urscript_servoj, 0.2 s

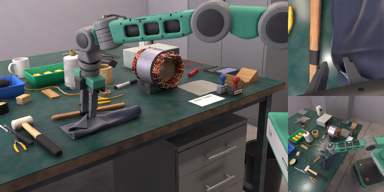R joints 10 56 17 31 14 64 105, 749 -173 795, 18 -14 -97, -77 60 -23, 36. Torso joints 414. Camera 382 785 1194, 17 -93 -33, -99 -16 -5
servoj([0.1805, 0.9809, 0.2883, 0.5401, 0.2445, 1.1186, 1.8254])
rq_move(171)
set_torso([0.414])

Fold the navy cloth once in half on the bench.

servoj([0.1678, 0.9700, 0.2998, 0.5476, 0.2375, 1.0816, 1.8026])
